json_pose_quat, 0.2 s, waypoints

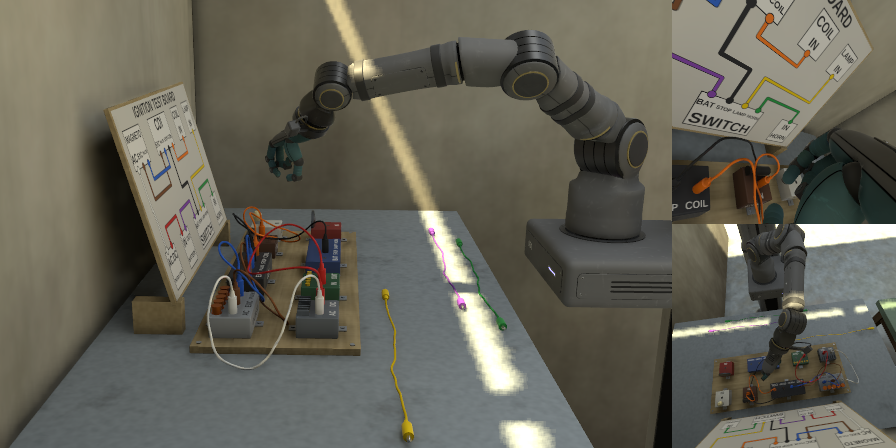R 642 -9 192, 4 -10 -99, 68 -73 10, 12, tips 14 22 91, 14 57 92, 6 36 62. Base. Camera 536 1353 470, 1 -97 -26, -100 -1 1
{"arm": {"position": [0.642, -0.009, 0.192], "rotation": [0.054, 0.930, 0.363, 0.001], "gripper": 0.012, "thumb": [0.014, 0.022, 0.091], "index": [0.014, 0.057, 0.092], "middle": [0.006, 0.036, 0.062]}, "base": [0.000, 0.000, 0.000]}

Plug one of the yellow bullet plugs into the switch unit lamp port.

{"arm": {"position": [0.589, 0.017, 0.216], "rotation": [0.111, 0.896, 0.423, -0.077], "thumb": [0.014, 0.021, 0.090]}}
